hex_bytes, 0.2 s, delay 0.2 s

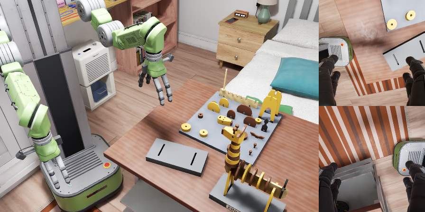R -394 782 646, -2 100 2, -59 -3 81, 126, tips 18 -74 147, 18 74 147, -18 74 147, -18 -74 147. L -35 636 904, -1 100 2, 59 2 -81, 126, tips 18 74 147, 18 -74 147, -18 -74 147, -18 74 147. Base. Camera 855, -2 62 79, 100 3 0

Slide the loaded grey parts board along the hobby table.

7F17FD7FF8008008000008008008008008008008008008008008008008158058068008008000008008008008008008008008008008008008008509BD87D
